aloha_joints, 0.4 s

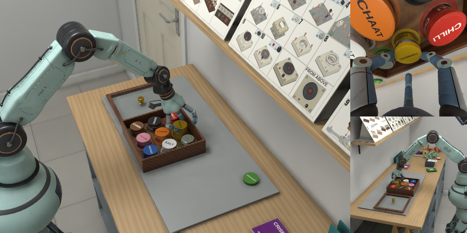R joints -7 41 91 -23 27 2, 630 36 947, 34 -13 -93, 87 43 25, 64, tips 0 -40 144, 31 20 150, -37 21 147. Torso joints 318. Base. Camera 123 -1206 2052, 28 73 -62, 92 -39 -5
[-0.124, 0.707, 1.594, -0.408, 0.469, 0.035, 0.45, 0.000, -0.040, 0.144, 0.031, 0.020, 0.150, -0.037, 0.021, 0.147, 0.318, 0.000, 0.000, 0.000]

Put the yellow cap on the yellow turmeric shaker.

[-0.125, 0.717, 1.596, -0.416, 0.458, 0.043, 0.34, 0.000, -0.035, 0.143, 0.026, 0.014, 0.148, -0.037, 0.021, 0.147, 0.318, 0.000, 0.000, 0.000]
